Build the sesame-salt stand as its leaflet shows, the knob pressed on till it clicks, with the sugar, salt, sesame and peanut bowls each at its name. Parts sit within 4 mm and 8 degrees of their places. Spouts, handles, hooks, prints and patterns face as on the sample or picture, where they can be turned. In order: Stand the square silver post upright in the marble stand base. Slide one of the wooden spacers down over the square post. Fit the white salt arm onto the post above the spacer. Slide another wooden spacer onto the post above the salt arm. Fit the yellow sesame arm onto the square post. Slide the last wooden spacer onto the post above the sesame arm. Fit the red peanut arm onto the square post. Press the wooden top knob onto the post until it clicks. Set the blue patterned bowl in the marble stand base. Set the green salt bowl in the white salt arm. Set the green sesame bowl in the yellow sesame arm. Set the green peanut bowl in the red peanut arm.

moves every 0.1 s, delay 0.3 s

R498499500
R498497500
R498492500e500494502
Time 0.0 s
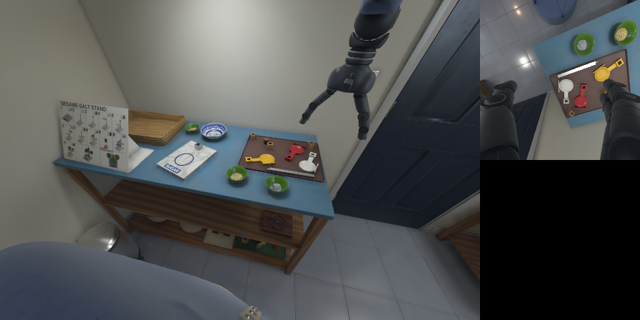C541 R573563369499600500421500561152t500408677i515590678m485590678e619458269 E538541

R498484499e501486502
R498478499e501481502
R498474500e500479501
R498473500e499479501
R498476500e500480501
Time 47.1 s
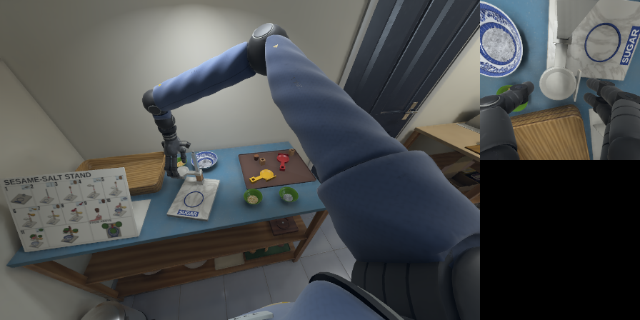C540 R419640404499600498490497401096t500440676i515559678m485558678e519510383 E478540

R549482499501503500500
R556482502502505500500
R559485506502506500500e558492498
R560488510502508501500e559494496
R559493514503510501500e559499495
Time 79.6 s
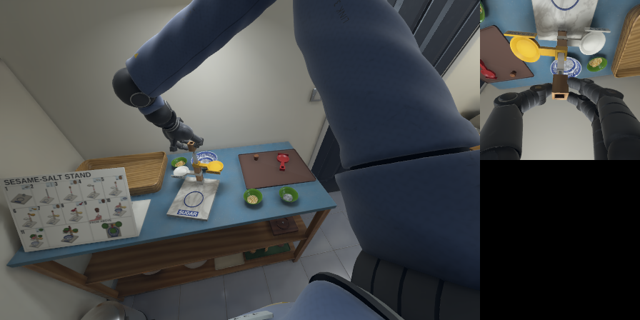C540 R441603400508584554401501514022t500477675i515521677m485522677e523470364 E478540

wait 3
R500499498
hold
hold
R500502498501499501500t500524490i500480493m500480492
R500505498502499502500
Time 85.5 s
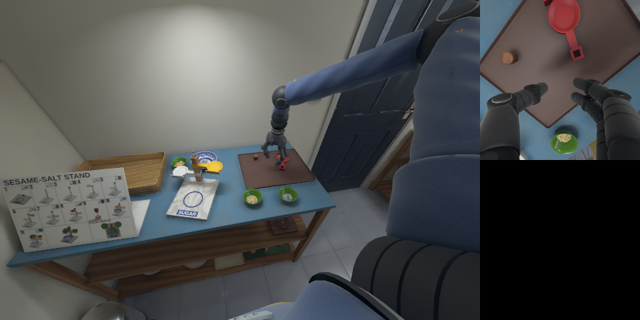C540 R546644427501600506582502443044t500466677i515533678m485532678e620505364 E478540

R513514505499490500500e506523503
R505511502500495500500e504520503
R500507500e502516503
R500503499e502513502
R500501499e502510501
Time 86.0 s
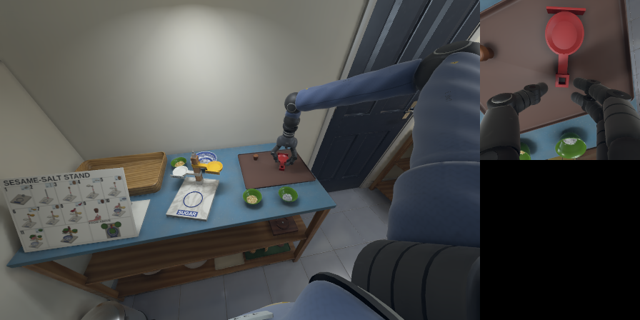C540 R561655434499600500597501475044t500466677i515533678m485532678e629520363 E478540

hold
hold
hold
hold
hold
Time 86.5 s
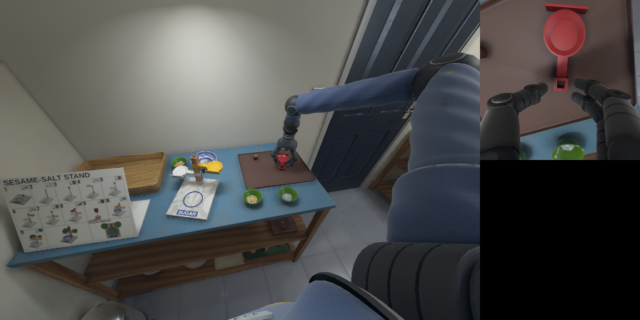C540 R562658435499600500597501477044t500466677i515533678m485532678e631525363 E478540

R499497498
hold
R499498499
hold
R499498499
R499499498
R500504497
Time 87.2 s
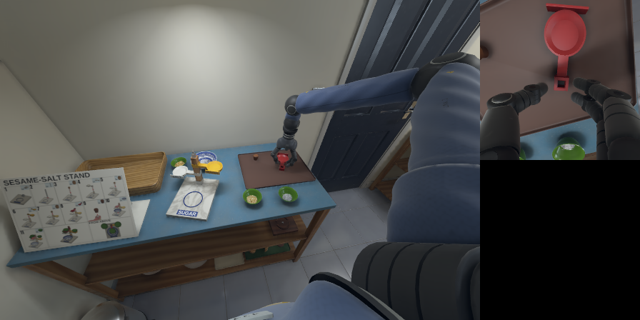C540 R561658435499600500597501477044t500466677i515533678m485532678e631525363 E478540

R501509497500501499500e499514504
R501513497e501521504
R500515497e504523502
R500512498e504520501
R500508498e502514501
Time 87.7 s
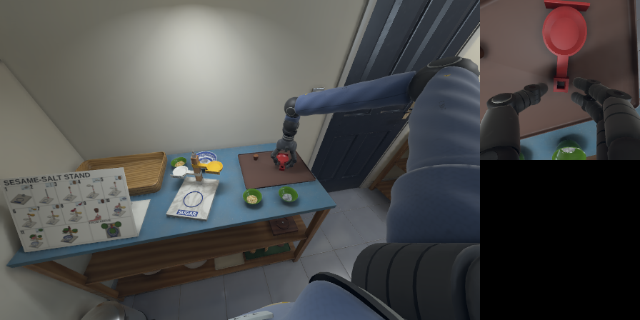C540 R562661434500600500597500476044t500466677i515533678m485532678e631527364 E478540

R500503498500500500500e499509502
hold
hold
hold
R500499499
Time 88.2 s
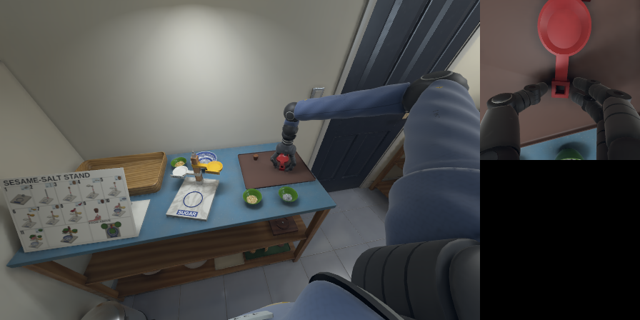C540 R562666434500600500597500476044t500466677i515533678m485532678e632535364 E478540

hold
R500499499
R500499499
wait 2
Rt500504500i500496500m500497500
R499498498500499500500t500512500i500489500m500489500e502509500
Rt500512500i500489500e502511500
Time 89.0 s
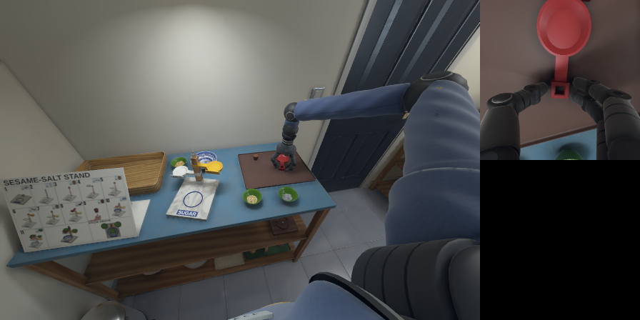C540 R562666434500600500597500476044t500466677i515533678m485532678e632535364 E478540

R500499499500500500500t500511500i500488500m500489500
Rt500504498i500498499m500498499
R500498499t500514494i500491496m500491496
R499494499t500524488i500483492m500483492
R498487498500501500500t500526488i500481492m500481492
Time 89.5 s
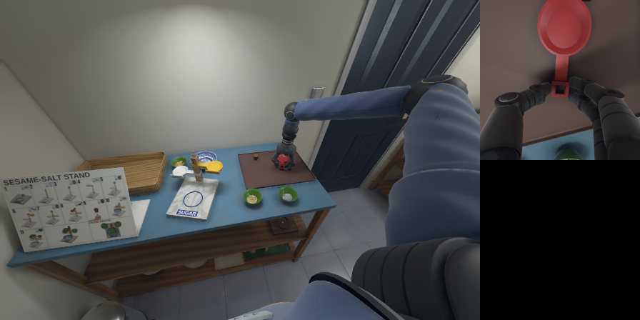C540 R562666434500600500597500476028t500474678i515525679m485525679e633537364 E478540

R492476496500505500500t500526488i500479492m500479492
R484469495500510500500m500479493
R469468492500521500500e487488508
R456472488499531500500e480489513
R449473486499535499500e475490516
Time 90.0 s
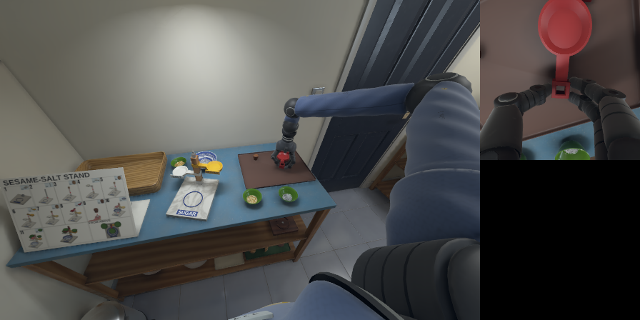C540 R560659433499600500596500471025t500477676i515525677m485525677e634536363 E478540

R448474485499536499500e472491517
R448473486499537500500
R448474485499538500500
R448474485499537500500
R448474485499537499500e467491516
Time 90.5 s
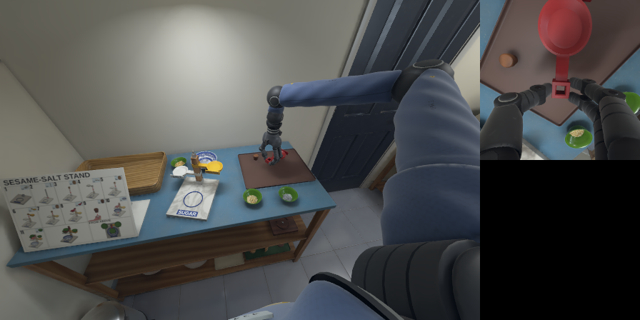C540 R536645427500600499563499422025t500477676i515525677m485525677e624529369 E478540

R448474486499537499500e466490515
R448474486499537499500e464488514
R448474485499537500500e462484512
R448474485499537499500e459474509
R449474485499537499500e457470506
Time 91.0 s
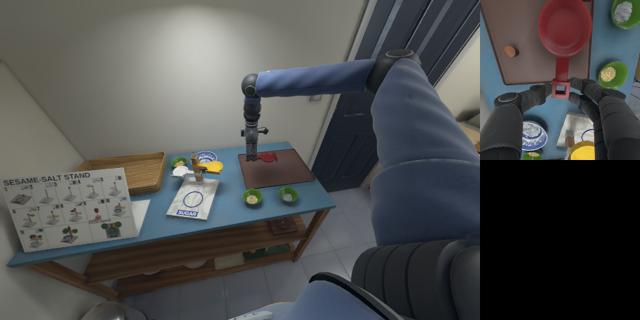C540 R508632419499600497497497400025t500477676i515525677m485525677e606524378 E478540

R448474486499537499500e456470504
R448474486499537499500e455470502
R448474485499537499500e455473500
R448473485499538499500e454469496
R449474486499537499500e452464491
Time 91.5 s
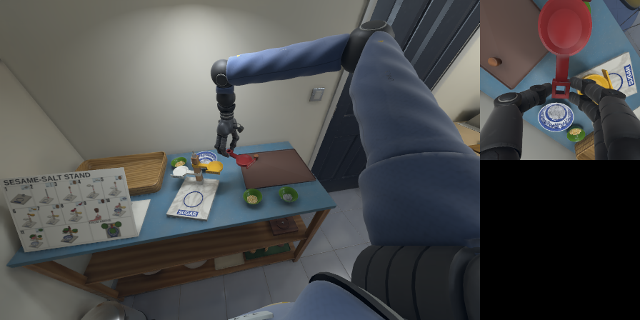C540 R479618412499600496433497426025t500477676i515525677m485525677e583510382 E478540

R451474486499535499500e456474493
R457478487499531499500e463486496
R463484489499527500500e468487495
R471492492500521500500e474494497
R480500493500515500500e482504502
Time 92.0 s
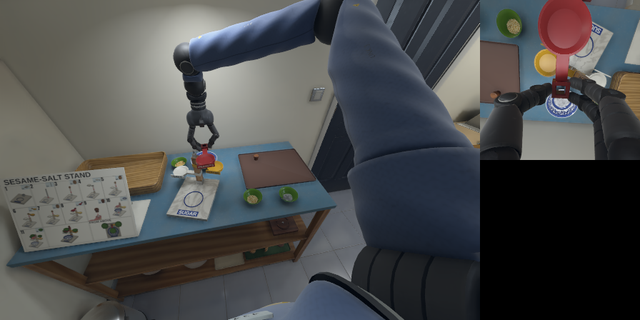C540 R453605405499600495401498484025t500477676i515525677m485525677e558492379 E478540

R489506496500508500500
R496508498
R499506498
R500502498500500501500
hold
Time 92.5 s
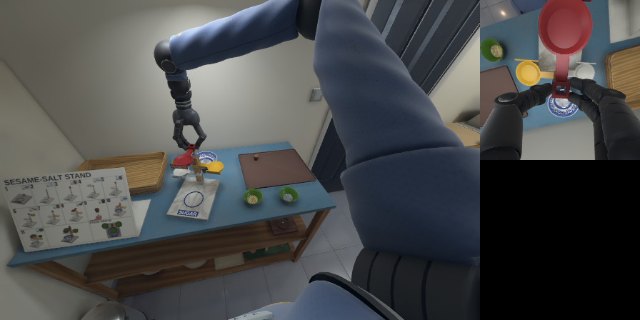C540 R441605402499600495401500514025t500477676i515525677m485525677e545489378 E478540

hold
hold
R500501498501500500500
R501504498502500500500
R502506498503500501500
R502507498
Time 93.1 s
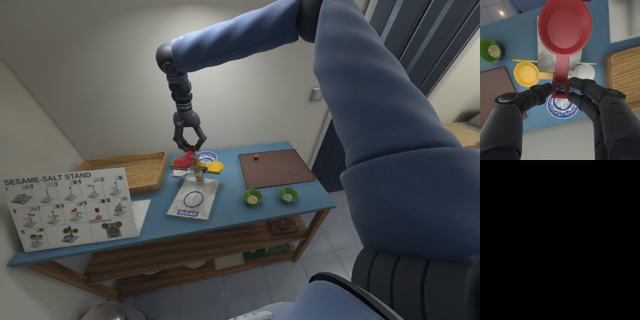C540 R441606402498600494401499514025t500477676i515525677m485525677e546491379 E478540

R501508499
R500508499501500500500
R499508498
R499507498
R499506498
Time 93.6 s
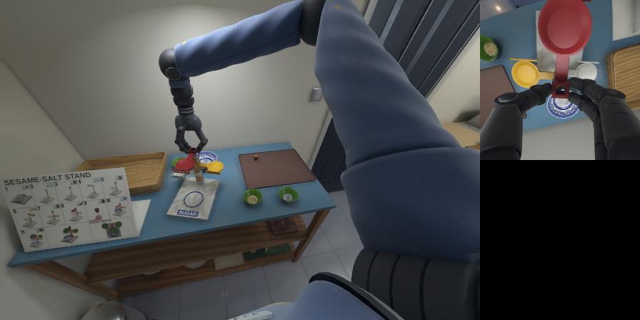C540 R442610402497600498401497514025t500477676i515525677m485525677e547493380 E478540

R500505498
R500505498
R500504499t500525490i500478492m500478493
hold
hold
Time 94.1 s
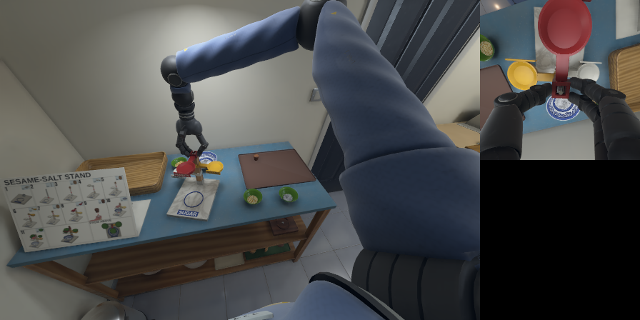C540 R442614402497600498401497514025t500477676i515525677m485525677e547495381 E478540

hold
R499500498500499500500t500513496i500489497m500489497
Rt500501500i500500501m500500501
Rt500499500i500502500m500502500
Rt500498500i500502500m500503500
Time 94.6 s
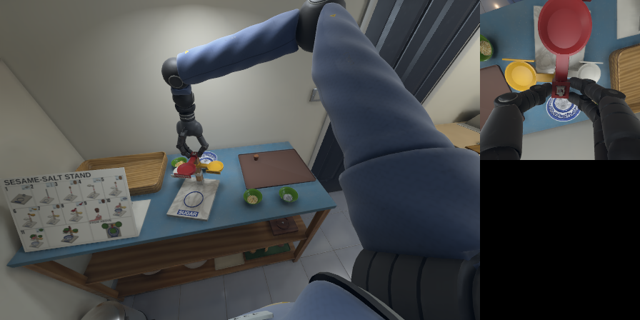C540 R442616402497600499401497514026t500476676i515525677m485524677e547496381 E478540

Rt500497499i500503499m500503499
R500499499t500492500i500507500m500507500
R499493499t500492500m500505500e498496498
R500485499i500504500
R503478500
R508475504500499500500m500501500
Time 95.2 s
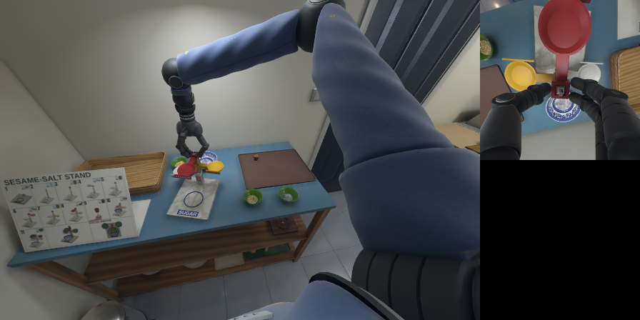C540 R442616402497600498401497513036t500471676i515530678m485530678e547496381 E478540

R518479513
R529486521500499499500e521495497
R539497527e527499498
R544507530500499500500e531506501
R547517532e531513503
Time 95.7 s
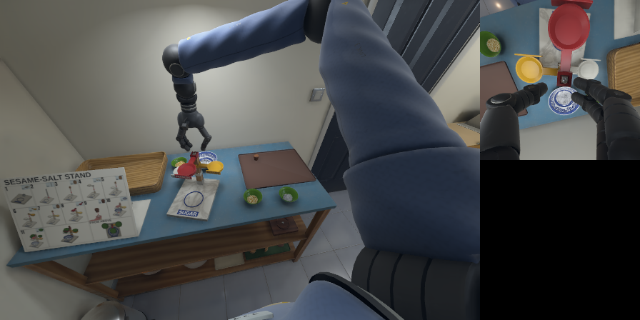C540 R446606405497600499401497512045t500465676i515533678m485533678e552491379 E478540

R548522532501499499500e529516504
R547526531501499499500e527518504
R546527530501499499500e526519504
R546528530e524520504
R546529530501499499500e523522504
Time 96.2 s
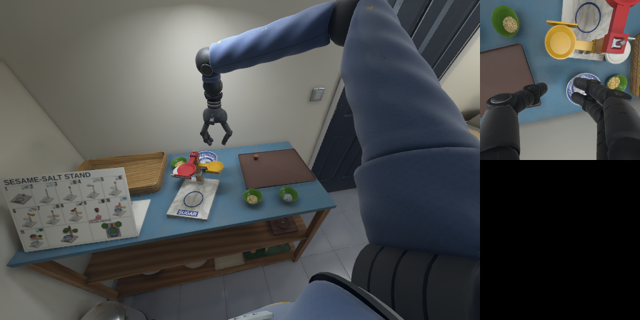C540 R470612422497600498401497510045t500465676i515533678m485533678e568494379 E478540

R546530530e526535507
R546530530501499499500e524534506
R546531529501498499500
R542530528501497499500e516532505
R539530525501496499500e514533505
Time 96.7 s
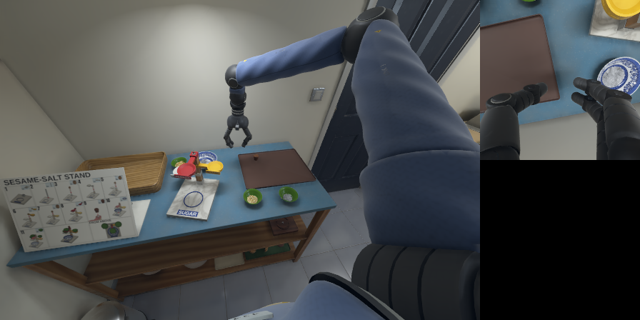C540 R496628440498600499400498508045t500465676i515533678m485533678e583506381 E478540

R534529521502495499500
R524525515502495498500
R515522509e503527505
R507518503501498499500e502526505
R503513500
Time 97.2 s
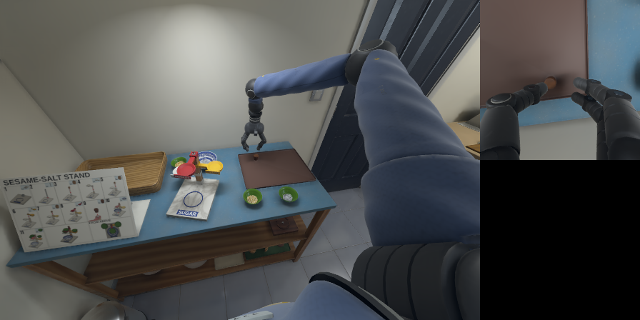C540 R518646455499600499400499502045t500465676i515533678m485533678e592520382 E478540

R499506499
hold
R499499498
hold
hold
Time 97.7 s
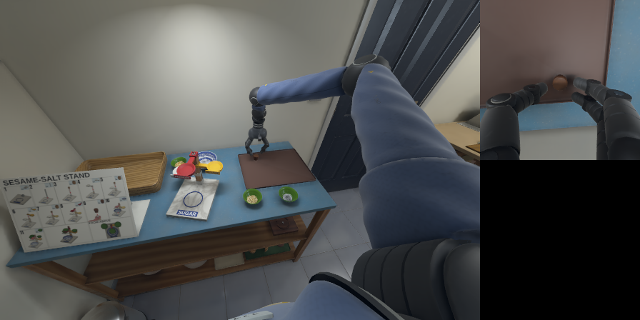C540 R523655458500600500400500498045t500465676i515533678m485533678e593528383 E478540

R499498499
hold
hold
hold
R499497498
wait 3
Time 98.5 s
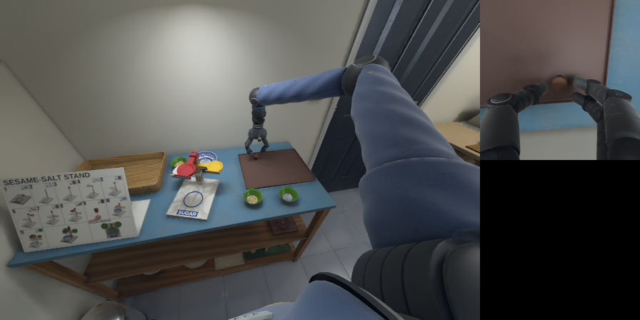C540 R523655458500600500400500498045t500465676i515533678m485533678e593529384 E478540

R499504498
R499510498
R500514499
R500514499
R500512498
R499508499501500500500
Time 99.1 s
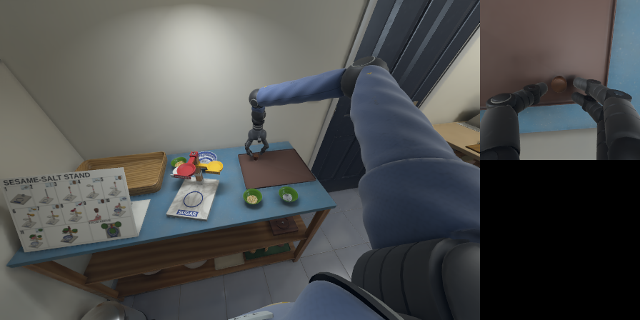C540 R523658457500600500400500498045t500465676i515533678m485533678e593530384 E478540

R499503499
hold
hold
Rt500503500i500497500m500497500
Rt500511500i500489500m500489500
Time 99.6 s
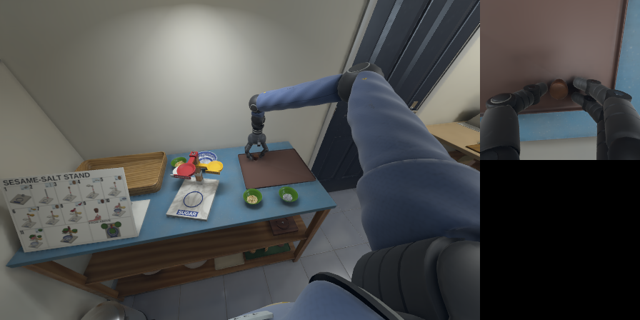C540 R522664458500600500400500498045t500465676i515533678m485533678e592533385 E478540

Rt500511500i500489500m500489500
Rt500511500i500489500m500489500
Rt500502500i500498500m500498500
R500497498t500511496i500493497m500491497
R500493498t500521491i500485494m500484494
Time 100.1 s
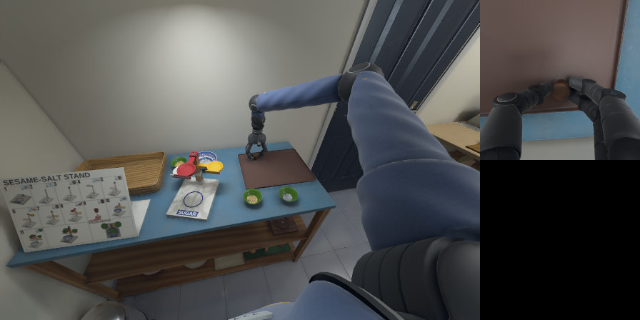C540 R523664458500600500400500498026t500475676i515524678m485524678e592533385 E478540

R498487498t500525488i500482493m500480492
R493476495t500519492i500486495m500484494
R487468490t500517494i500486496m500484495e495484499
R475465482
R463465474
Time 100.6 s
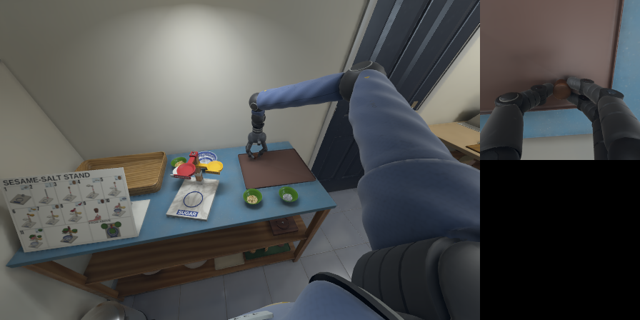C540 R522660457500600500400500498021t500479675i515522677m485523678e593532384 E478540

R457467470t500519492i500486495m500483494
R456467469t500522491i500484494m500481493e482484502
R456468469t500524489i500482493m500479492e479483502
R456467469t500525488i500481492e478484502
R456467468m500478491e476485502
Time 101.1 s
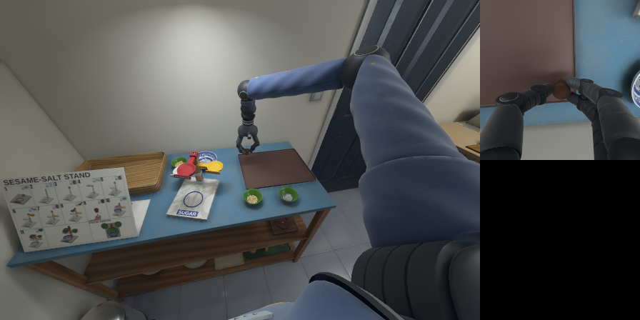C540 R505642446500600501400500499021t500478676i515521677m485522678e590523384 E478540

R456467468t500525489e471472498
R456467469e468470497
R456466469e471477498
R456467468e470477496
R457468469t500522491i500483494m500480493e466469492
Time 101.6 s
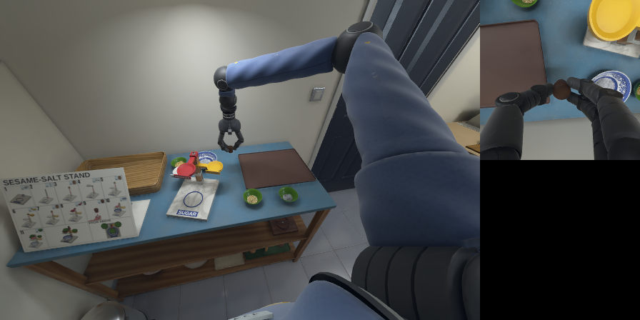C540 R482625429501600501400501498021t500479675i515521677m485522678e577510383 E478540

R457468469t500521491m500481493e466472492
R457468469499500501500t500519493i500486495m500483494e469480494
R461471472t500517493i500487495m500484494e472484494
R466475475e471476488
R472484479e474480489
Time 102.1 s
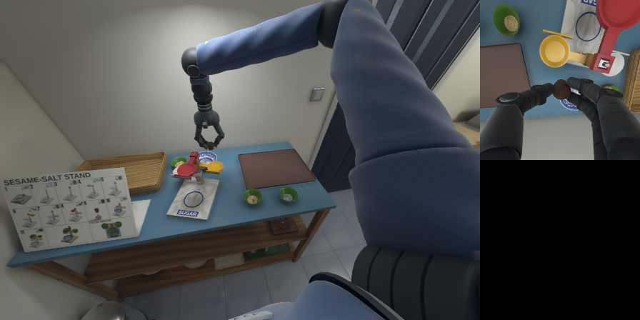C540 R458608412501600501400501498021t500478676i515521677m485522678e560494380 E478540

R478492483e480493496
R487502490t500519493i500486495m500483494
R495508496t500517493i500487495m500484494
R499508499
R500503499
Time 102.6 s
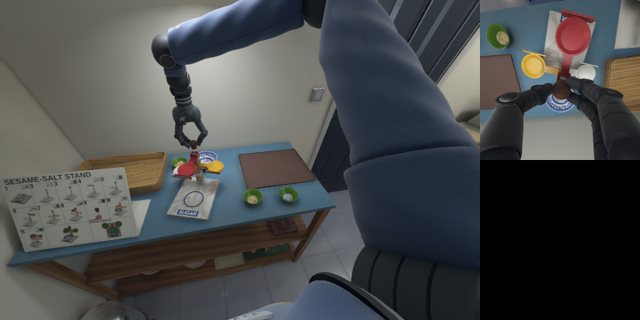C540 R443600402500600500400500498021t500478676i515521677m485522678e546484375 E478540

hold
hold
R499499498
hold
hold
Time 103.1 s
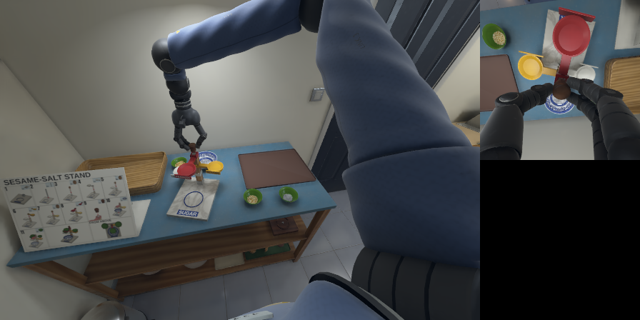C540 R443603401500600500400500498021t500478676i515521677m485522678e545486376 E478540

hold
hold
R500499498
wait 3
R500500499
R500501498502500501500
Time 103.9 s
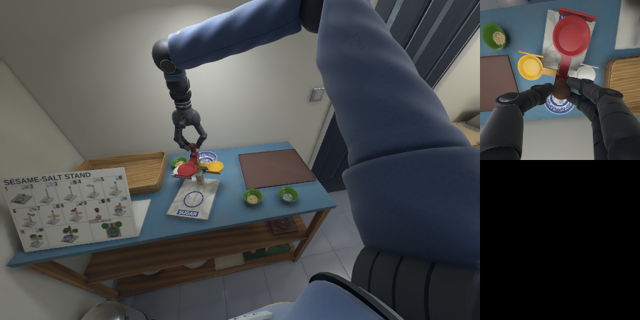C540 R443603401500600500400500498021t500478676i515521677m485522678e546486376 E478540

R500503498
R500504498
R499505498
R499505498
R499504498
R499504499
